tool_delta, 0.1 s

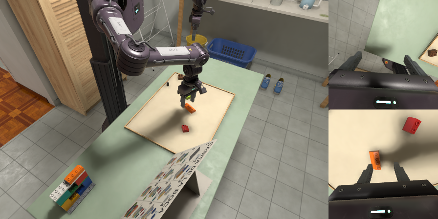R 127 716 707, 0 100 0, -80 0 -59, 54. L 204 618 1229, 0 100 0, -22 0 -97, 110. Base. Camera 795, 1 74 68, 100 -1 0

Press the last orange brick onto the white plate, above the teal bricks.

R497478512500500500500 L500500500 B500500500
